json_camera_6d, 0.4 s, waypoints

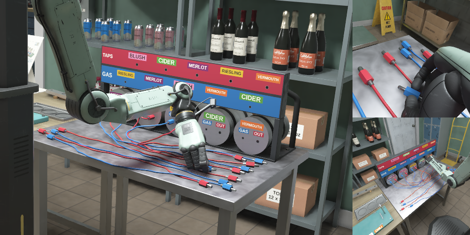R 95 163 1590, 32 92 21, -7 25 -97, 1, tips 22 45 129, 23 78 130, 8 53 89, -13 48 80. Base. Camera 558, 7 -96 -25
{"arm": {"position": [0.095, 0.163, 1.590], "rotation": [0.943, -0.299, -0.143, -0.067, 0.248, -0.966], "gripper": 0.001, "thumb": [0.022, 0.045, 0.129], "index": [0.023, 0.078, 0.130], "middle": [0.008, 0.053, 0.089], "ring": [-0.013, 0.048, 0.080]}, "base": [0.000, 0.000, 0.000]}

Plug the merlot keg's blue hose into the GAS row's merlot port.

{"arm": {"position": [0.096, 0.156, 1.588], "rotation": [0.944, -0.300, -0.137, -0.066, 0.236, -0.970], "gripper": 0.000, "thumb": [0.023, 0.047, 0.127], "index": [0.023, 0.074, 0.129], "middle": [0.008, 0.053, 0.085], "ring": [-0.013, 0.049, 0.075]}, "base": [0.000, 0.000, 0.000]}
